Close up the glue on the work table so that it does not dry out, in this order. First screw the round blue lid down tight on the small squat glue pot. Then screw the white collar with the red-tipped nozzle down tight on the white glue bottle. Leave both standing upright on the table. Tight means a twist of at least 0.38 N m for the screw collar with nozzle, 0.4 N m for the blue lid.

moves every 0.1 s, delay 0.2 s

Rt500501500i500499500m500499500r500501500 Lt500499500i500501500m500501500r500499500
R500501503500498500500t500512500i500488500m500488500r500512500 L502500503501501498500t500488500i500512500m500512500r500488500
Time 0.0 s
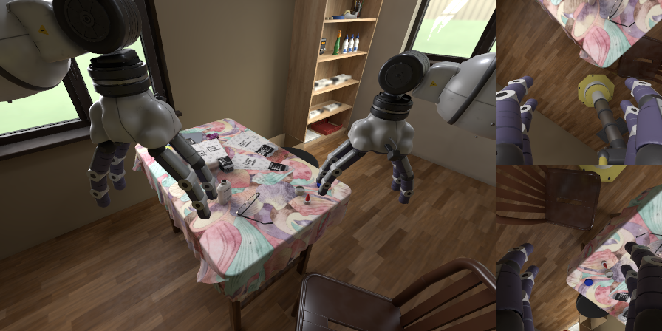C535 R586611384500600500401500515202t529383735i529616735m471616735r471384735e667541299 L448584345500600500599500485201t529617735i529383734m471383734r471617734e335527326

R498503508500494500500 L504501507502503496500i500512500m500512500r500488500
R496505513500489500500t500510499i500489499m500489499r500511499 L506502513503505493500t500490500i500511500m500511500r500489500
R495507517500485500500t500506499i500490499m500490499r500510499 L509503518504507490500t500494500i500511500m500511500r500489500
R495508519501484500500t500505500i500489500m500489500r500511500 L510503520505508488500t500495500i500511500m500511500r500489500
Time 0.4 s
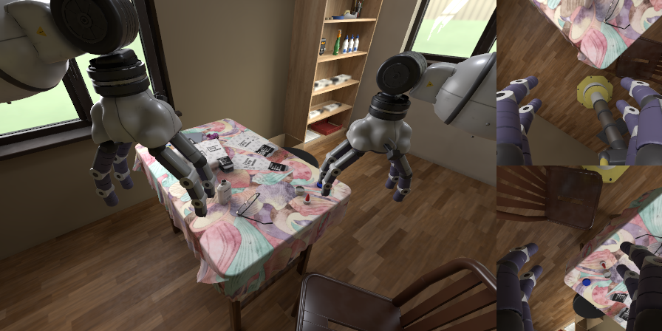C535 R586611386500600500400500509184t529395735i529605735m471605735r471395735e666542300 L449584347504600502598497482185t529605735i529395735m471395735r471605735e334528326

R495508519501484500500t500506500i500488500m500488500r500512500 L510503520506508488500t500494500i500511500m500511500r500489500
R494507519501484499500t500508500i500488500m500488500r500512500 L511503520506508488500t500493500i500511500m500511500r500489500
R494507519502483499500t500508500i500488500m500488500r500512500 L512504521507508488500t500492500i500511500m500511500r500489500
R495508518502484500500t500508500i500488500m500488500r500512500 L511505522507508488500t500492500i500511500m500511500r500489500e482518489
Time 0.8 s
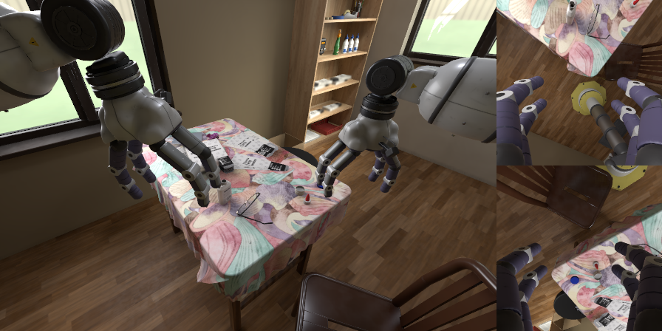C535 R583615395499600499402499481159t529404734i529589734m471589734r471411734e659545306 L455585357522597507593482468161t529596735i529410735m471410735r471590735e327537323

R496508518502484500500t500508500i500488500m500488500r500512500 L511504521508508488500t500492500i500511500m500511500r500489500e482518488
R495508518502484500500t500509500i500488500m500488500r500512500 L512504521508507487500t500491500i500511500m500511500r500489500e483519488
R494508518502484500500t500510500i500488500m500488500r500512500 L512505522509507487500t500491500i500512500m500512500r500488500
R495508518502484500500t500510500i500488500m500488500r500512500 L512505522509507488500t500491500i500512500m500512500r500488500
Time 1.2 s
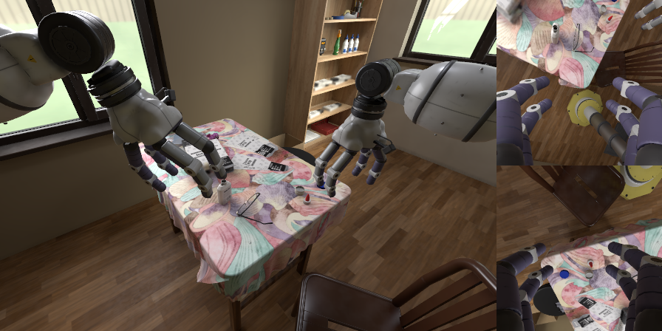C535 R581619403499600500410499456134t529415734i529574734m471574734r471426734e653547310 L461587366538591513584471455136t529585735i529424735m471424735r471577735e322544320

R496507517501483500500t500510500i500488500m500488500r500512500 L513505521510507488500t500491500i500512500m500512500r500488500
R496508517501484499500t500510500i500488500m500488500r500512500 L513506521509506488500t500490500i500512500m500512500r500488500
R496508517502484499500t500510500i500488500m500488500r500512500 L512506522510506488500t500490500i500512500m500512500r500488500
R495508517502484500500t500512500i500488500m500488500r500512500 L513505523510506488500t500490500i500512500m500512500r500488500
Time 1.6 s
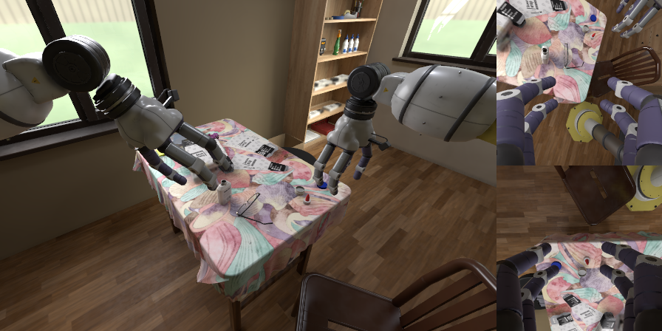C535 R580622410499600499424499435106t529428734i529560734m471560734r471440734e647549314 L468589376553582518574465442109t529573735i529438735m471438735r471562735e318552317

R496508516502484500500t500512500i500489500m500489500r500511500 L514505522511506488500t500489500i500512500m500512500r500488500
R496508516502483500500t500512500i500495500m500495500r500505500 L515506523511506488500t500488500i500512500m500512500r500488500
R497508516502483500500t500512500i500496500m500496500r500504500 L514507523511505488500t500488500i500505500m500505500r500495500e493518493
R497508517501484500500t500512500 L514506522511505489500t500488500i500506500m500506500r500494500
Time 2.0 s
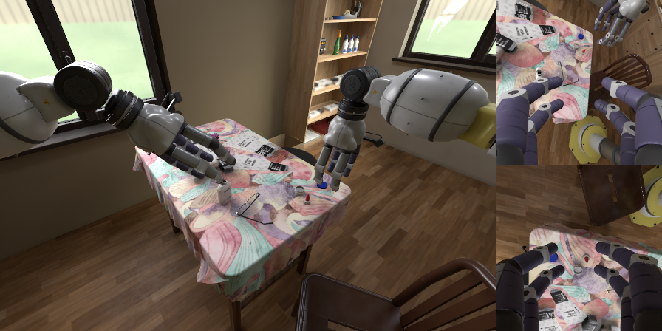C535 R578625418498600500443499418078t529443734i529547735m471547735r471453735e641551318 L474591386567570523561464430081t529559735i529453735m471453735r471547735e315561315

R497508516501484499500t500503500i500492499m500492499r500508499 L514506522511504489500t500487500i500504500m500504500r500496500
R497508516502484499500t500510497i500480495m500480495r500520495 L514506523511504489500t500499499i500503499m500503499r500497499
R498508516502484500500t500504499i500495499m500495499r500505499 L515506523512504489500t500492498i500514497m500514497r500486497
R498508516502484500500t500502501i500507502m500507502r500493502 L516506523513503489500t500499500i500501500m500501500r500499500
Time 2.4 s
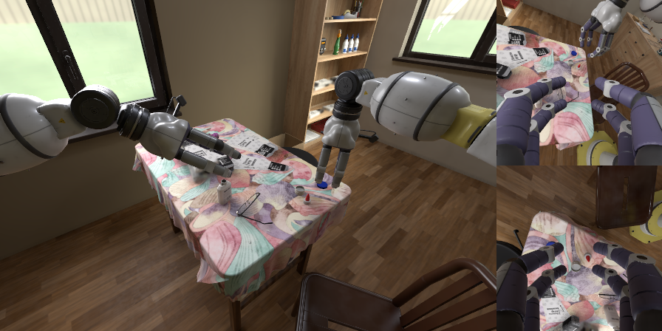C535 R577628424498600499466499406059t529454734i529538733m471538733r471462733e634553321 L481592395578556526550467420061t529545735i529458735m471458735r471542735e315568315

R498508515502484500500t500497502i500512503m500512503r500488503 L516507523512503489500t500490499i500510498m500510498r500490498
R498508515501484500500 L516507523512502489500t500498501i500494502m500494502r500506502
R499509515501483500500 L517507523513502489500i500495501m500495501r500505501
R499509515502484499500 L517508523513502489500e511529505
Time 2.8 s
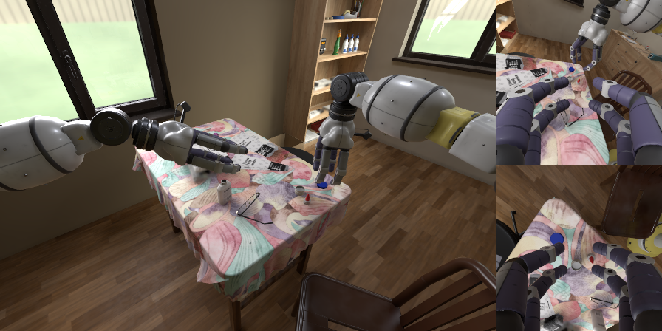C535 R576631430497600499487499401062t529455735i529543735m471543735r471457735e628555323 L488594404586542529542474413048t529540734i529466733m471466733r471534733e317575316

R499509515502484499500 L517507523512501489500e513533505
R499509515501484500500 L517507523512500490500
R499510515501484500500 L518509523512500490500
R500510515502484499500 L519509522513500490500
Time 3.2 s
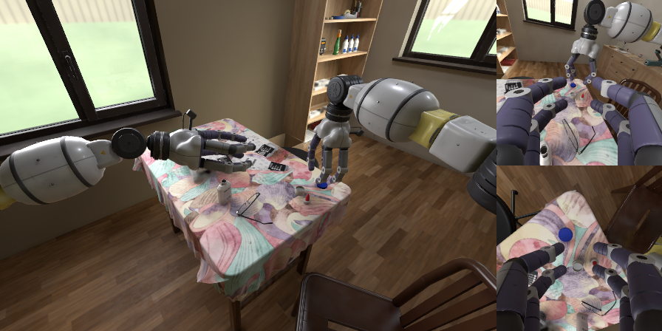C535 R575635437496600498513499401064t529455735i529544735m471544735r471456735e619557327 L495596414592523531535485408055t529541735i529460735m471460735r471541735e322588319

R500510514502484499500 L520510521513500490500
R501513513502484499500 L519512520510499491500
R501515512502483499500 L519514518507498493500
R501516509501487499500 L518514514
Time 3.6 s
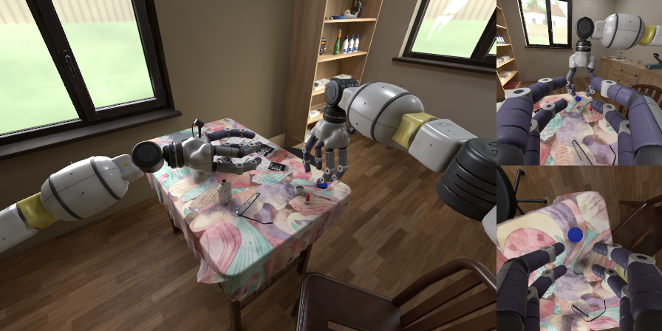C535 R575640442496600498537499407064t529455735i529544735m471544735r471456735e607559329 L503598423595506531532497405055t529541735i529459735m471459735r471541735e334610321

R500515505501493499500 L516513509501498498500
R500513503501497498500 L513512505
R501511502 L510511503
R499507501 L506506502
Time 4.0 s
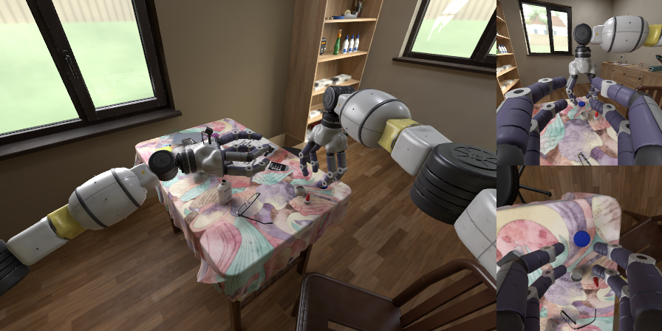C535 R576646445496600497552500415064t529455735i529544735m471544735r471456735e596563331 L511604428595500532532500405055t529541735i529459735m471459735r471541735e346624322

hold
hold
hold
hold
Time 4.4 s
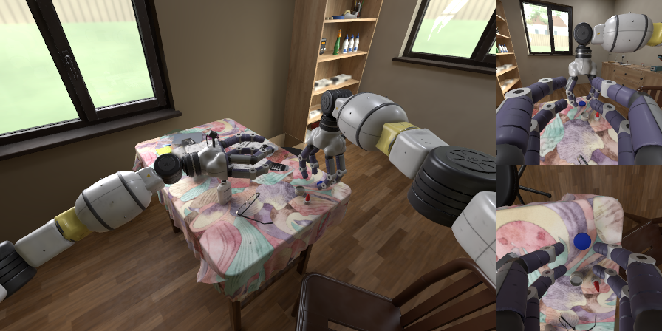C535 R576649445497600498552499415064t529455735i529544735m471544735r471456735e595564331 L513606429594500533533500406055t529541735i529459735m471459735r471541735e348626322

hold
R500501500m500499500
R501503500t500503499i500495499m500495499r500505499
R501505499t500504500i500497500m500497500r500503500
R502505498i500496499m500497499r500504499
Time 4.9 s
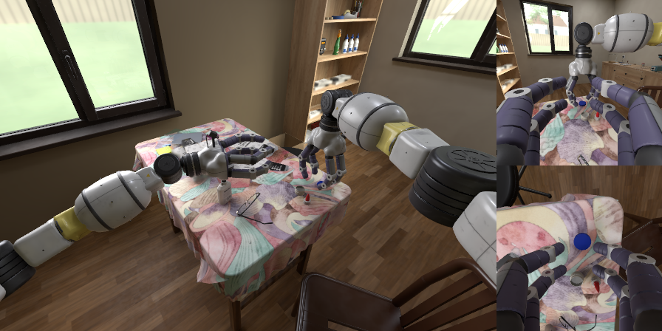C535 R576649445497600498552500415064t529455735i529544735m471544735r471456735e595564331 L513606429594500533533500406055t529541735i529459735m471459735r471541735e348626322

R502505498t500499500i500501500m500501500r500499500
R502505498t500502499i500496499m500495499r500504499
R501505498t500501500i500500501m500500501r500500501
R502505498
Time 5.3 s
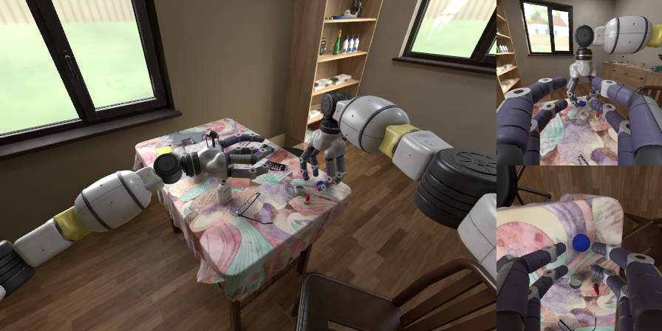C535 R576652445498600498552500415057t529458734i529541734m471540734r471459734e599566330 L513606429594500533533500406055t529541735i529459735m471459735r471541735e348626322

R501505499
R501506499
R500506500
R501506500
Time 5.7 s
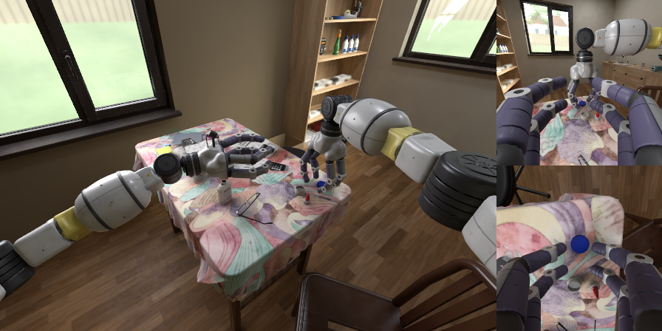C535 R577654444497600498552500415056t529459734i529541735m471540735r471459735e601567330 L513606429594500533533500406055t529541735i529459735m471459735r471541735e348626322

R500506500
R500506500
R500506500
R500500500
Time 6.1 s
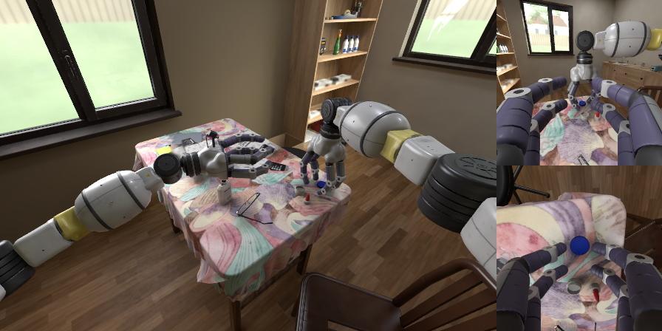C535 R577656444497600498552499415056t529459734i529541735m471540735r471459735e601568330 L513606429594500533533500406055t529541735i529459735m471459735r471541735e348626322

hold
hold
hold
hold
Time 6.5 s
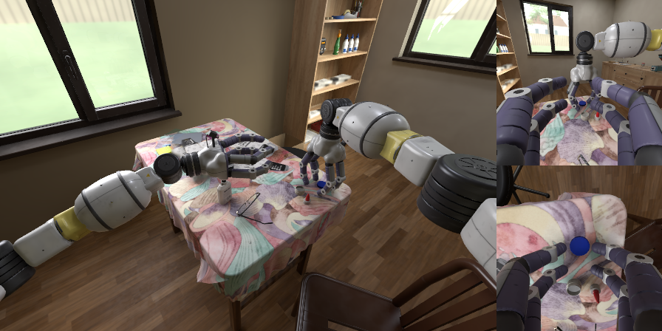C535 R577656444498600498552499415056t529459734i529540735m471540735r471459735e601568330 L512606429594500533533500406055t529541735i529459735m471459735r471541735e348626322

hold
Rt500501500i500498500m500498500r500502500
R500501500t500502500i500497499m500497499r500503499
Rt500505499i500492498m500492498r500508498
Rt500507498i500489497m500489497r500511497
R500501500t500507499i500490498m500490498r500510498
Rt500506499i500492499m500492499r500508499
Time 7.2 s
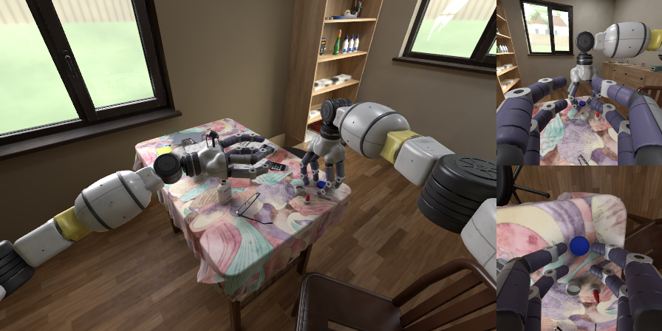C535 R577657444497600498552500415047t529463734i529536733m471535733r471464733e601568330 L513606429594500533533500406055t529541735i529459735m471459735r471541735e348626322

Rt500503500i500497500m500499500r500501500
R500497500t500503500i500496500m500500501r500500501
R500492500
R500483500t500504499i500495499m500499500r500501500
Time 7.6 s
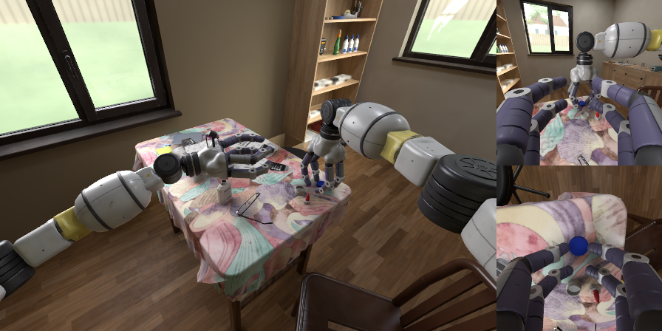C535 R577657444497600498552500415040t529466734i529531733m471527732r471473732e601568330 L513606429594500533533500406055t529541735i529459735m471459735r471541735e348626322

R496474500500502500500m500498500r500502500
R482470498500513500500t500504499i500494499
R465472495500525500500i500495499
R454481493500531500500t500503500i500496500m500497500r500503500
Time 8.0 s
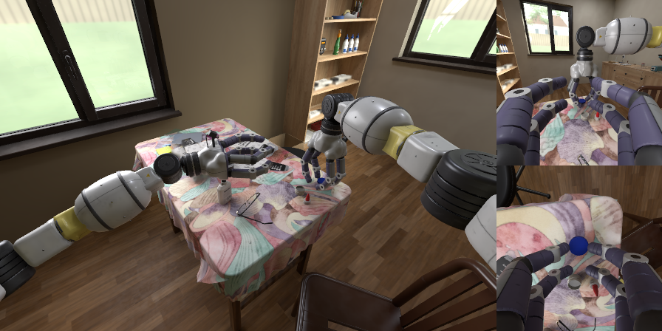C535 R576648444497600498549500413034t529469733i529529733m471527733r471473733e602563330 L512606429594500533533500406055t529541735i529459735m471459735r471541735e348626322

R450490493500532501500t500501502i500501502m500501502r500500502
R468497495499520501500t500501502i500501502r500499502
R488500498499507501500t500498501m500501501
Rt500503499i500494499m500494499r500505499
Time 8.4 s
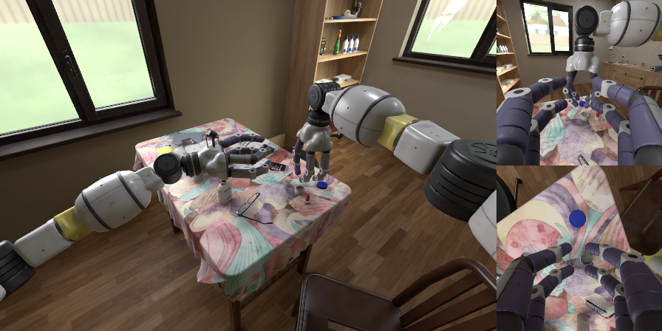C535 R559641442497600501512501401028t529472734i529525733m471525733r471475733e600560330 L513606429594500533533500406055t529541735i529459735m471459735r471541735e348626322

Rt500502500i500500501m500500501r500500501
Ri500501500m500501500r500499500
R501500500t500498500i500505500m500505500r500495500 L500500500
R515499502500492500500t500486500i500515500m500515500r500485500
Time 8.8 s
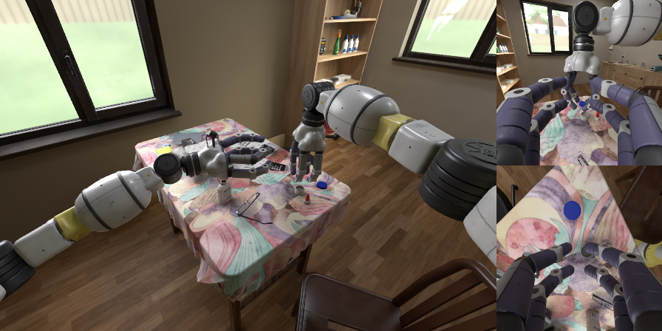C535 R556641441497600500505500400025t529473734i529524734m471524734r471476734e599560330 L513606429594500533533500406055t529541735i529459735m471459735r471541735e348626322

R535498505500481500500t500482500i500518500m500518500r500482500
R546506506500474500500 L500500500
R545518505500473501500
R532525503500478500500t500499500
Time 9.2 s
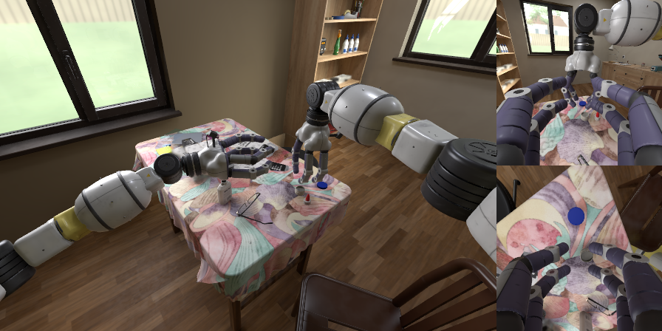C535 R563641442497600500519500402051t529461735i529537735m471537735r471462735e600560330 L513606429594500533533500406055t529541735i529459735m471459735r471541735e348626322

R517522501500485499500i500501500
R504513500501492499500
R500505500501497499500
hold
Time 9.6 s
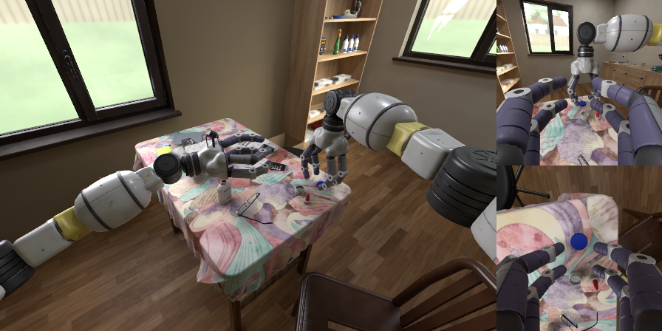C535 R577649443496600497550500413064t529455735i529544734m471544734r471455735e604564330 L512606429594500533533500406055t529541735i529459735m471459735r471541735e348626322

hold
hold
hold
Rt500503500i500498500m500498500r500502500
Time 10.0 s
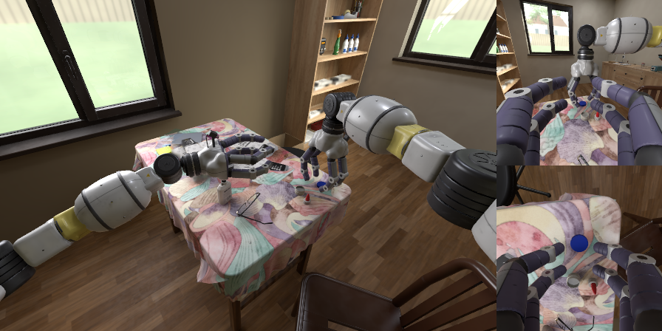C535 R577650443497600498553500415064t529455735i529545734m471544734r471455735e605565329 L513606429594500533533500406055t529541735i529459735m471459735r471541735e348626322

R500501500t500502500i500497500m500497500r500503500
R499503500i500499500m500499500r500501500
R498505500t500502500i500498500m500498500r500502500
R498506500t500501500i500499500m500499500
R499505500t500502499i500497499m500497499r500503499
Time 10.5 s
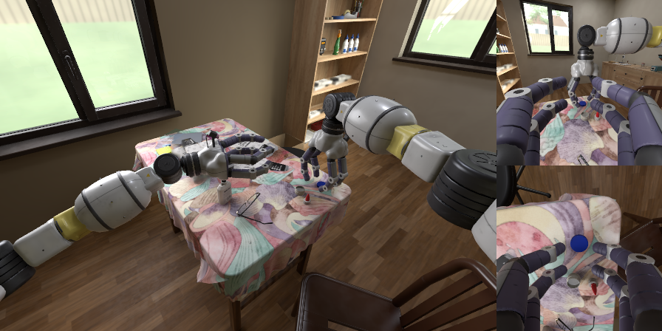C535 R577651443497600498552500415060t529457735i529543734m471542734r471457735e604566330 L513606429594500533533500406055t529541735i529459735m471459735r471541735e348626322

R499505500t500501500i500499500m500499500r500501500
R499505500t500502500i500497500m500498500r500503500
R500506500t500505499i500494499m500494499r500506499
R500506501t500499500i500500501m500500501r500500501
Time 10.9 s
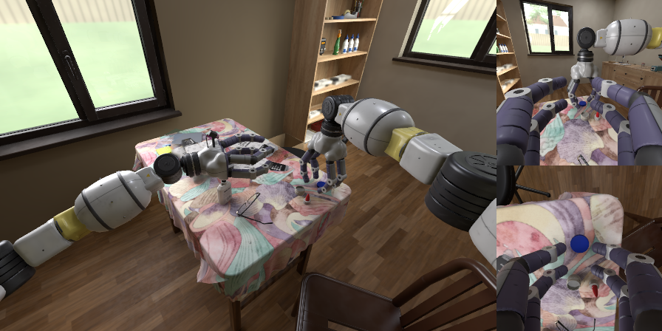C535 R576654443497600498552500415056t529459734i529541734m471541734r471459734e604567330 L513606429594500533533500406055t529541735i529459735m471459735r471541735e348626322

R500506501i500502501m500502501r500498501
R500506500t500497501
R500506500i500502500r500498500
R500505500
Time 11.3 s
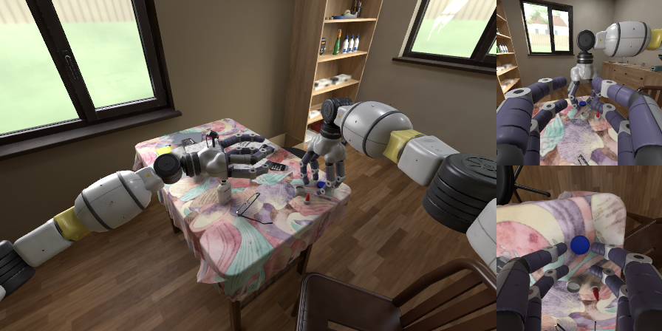C535 R576656443497600498552500415054t529460734i529539735m471539735r471461735e603568330 L513606429594500533533500406055t529541735i529459735m471459735r471541735e348626322

R500500500
hold
hold
hold
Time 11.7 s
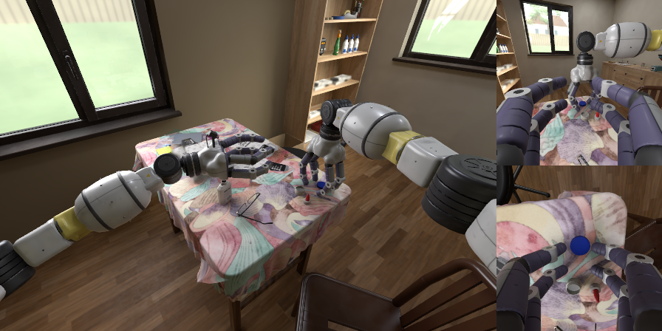C535 R576656443497600498552500415056t529459735i529540734m471540735r471459735e603568330 L513606429594500533533500406055t529541735i529459735m471459735r471541735e348626322

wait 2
Rt500502499i500498499m500497499r500503499
R500501500t500505499i500493499m500493498r500507498
Rt500507498i500489497m500489497r500511497
R500501500t500507499i500490498m500490498r500510498
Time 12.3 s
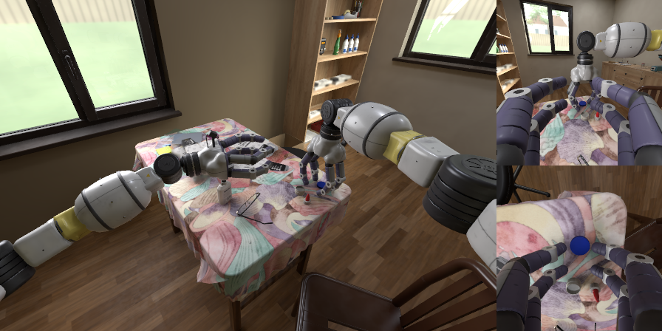C535 R576657443497600498552500415052t529461734i529539734m471538734r471462734e604568330 L513606429594500533533500406055t529541735i529459735m471459735r471541735e348626322

Rt500506499i500492499m500492499r500508499
Rt500503500i500498500m500498500r500502500
Ri500497500m500500501r500500501
Rt500503500m500500501r500500501
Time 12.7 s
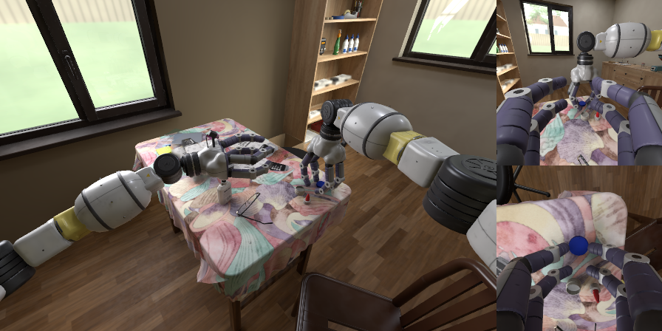C535 R576657443497600498552500415040t529466734i529532733m471528733r471472733e604568330 L513606429594500533533500406055t529541735i529459735m471459735r471541735e348626322

hold
Rt500504500i500496500
Ri500495500m500498500r500502500
Rt500504499i500495499
R500501500
R500500500
R500498500
R500495500t500505499i500494499m500499500r500501500
R500492500
hold
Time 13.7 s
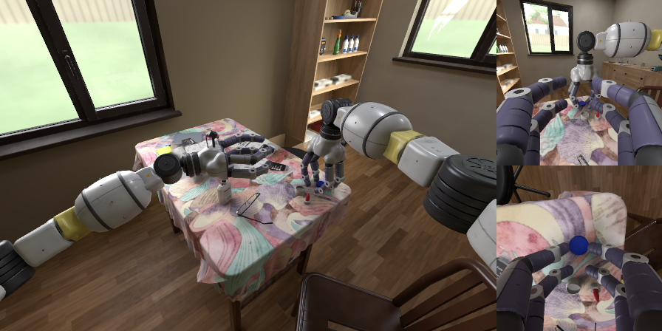C535 R576656443497600498552500415039t529467734i529531734m471526733r471473733e604568330 L513606429594500533533500406055t529541735i529459735m471459735r471541735e348626322

R500498500t500504500i500495499m500497500r500503500
Rt500504499i500496499m500496499r500504499
Rt500498501i500502501m500502501r500498501
Rt500501500i500498500m500499500r500501500
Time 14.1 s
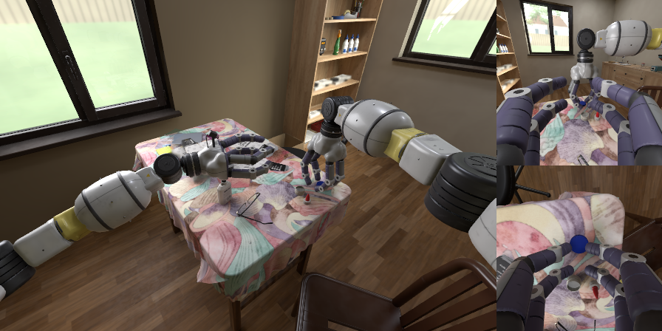C535 R576654443497600498552500415027t529473733i529525733m471524733r471475733e604567329 L513606429594500533533500406055t529541735i529459735m471459735r471541735e348626322

Rt500497502i500504502m500504502r500496502
Rt500499501i500502501m500502501r500498501
Rt500495500i500506501m500506501r500494501
Rt500492500i500510501m500510501r500490501
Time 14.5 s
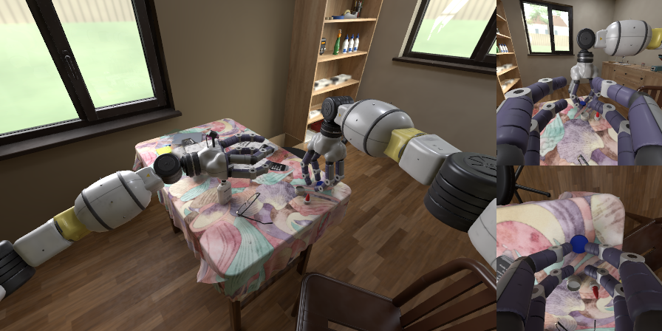C535 R576654443497600498552500415028t529472734i529526734m471525734r471474734e604567330 L513606429594500533533500406055t529541735i529459735m471459735r471541735e348626322

Rt500490500i500512500m500512500r500488500
Ri500509500m500509500r500491500
hold
hold
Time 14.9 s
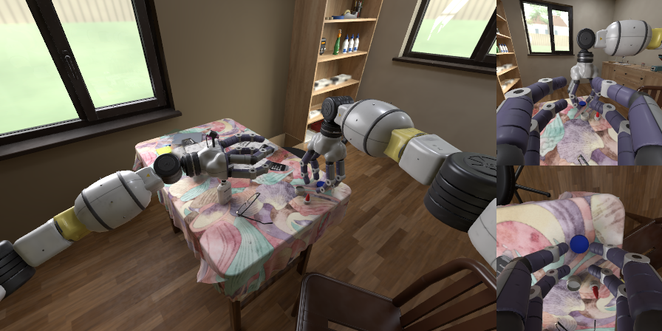C535 R576654443497600498552500415051t529462734i529538734m471537734r471462734e604567330 L513606429594500533533500406055t529541735i529459735m471459735r471541735e348626322

hold
R500501500
R500503500
R500505500
R500506501
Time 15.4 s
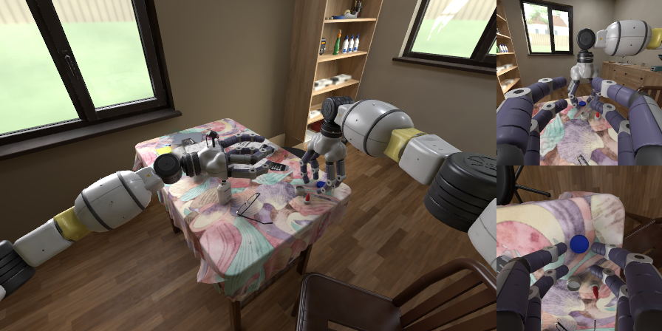C535 R576654443497600498552500415053t529461734i529539734m471539734r471461734e604567330 L513606429594500533533500406055t529541735i529459735m471459735r471541735e348626322

R500505501
hold
hold
Rt500505500i500496500m500495500r500505500
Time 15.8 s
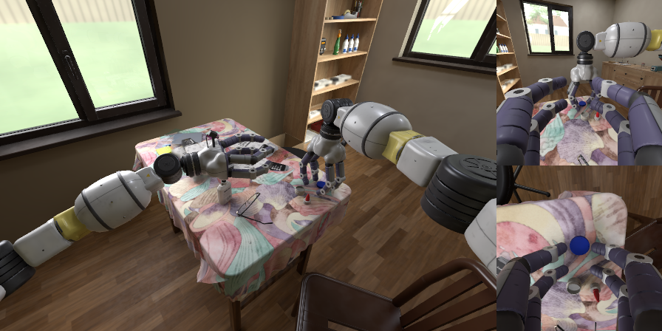C535 R576656444497600498552500415053t529461734i529539734m471539734r471461734e603568330 L513606429594500533533500406055t529541735i529459735m471459735r471541735e348626322

hold
Rt500505500i500496500
Rt500503500i500496500m500497500r500504500
Rt500503499i500496499m500496499r500504499
Rt500505498i500492498m500492498r500508498
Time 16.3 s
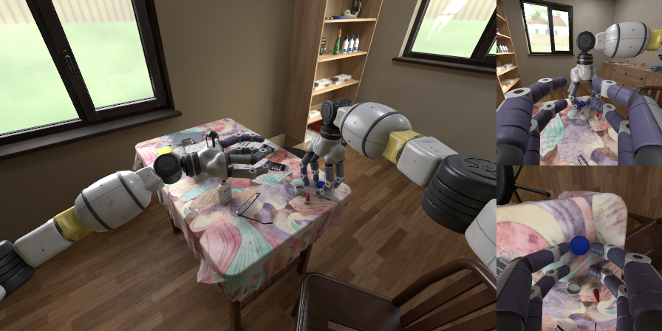C535 R576656444497600498552500415044t529466734i529535734m471534734r471465734e603568330 L513606429594500533533500406055t529541735i529459735m471459735r471541735e348626322

Rt500506498i500492498m500492498r500508498
Rt500503499i500495499m500496499r500503499
R501500499t500504500i500495499m500498500r500501500
R504500496500499500500
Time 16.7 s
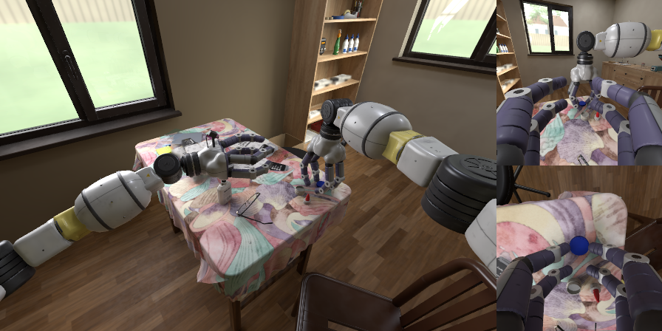C535 R576656444497600498552500415039t529468734i529533734m471527733r471473733e603568330 L513606429594500533533500406055t529541735i529459735m471459735r471541735e348626322

R507500491500498500500i500494499r500501500
R511501487500498500500i500495499r500500501
R513501484500497500500t500503499i500496499m500502501r500499501
R514500482499496501500t500502499i500498499m500503501r500497501
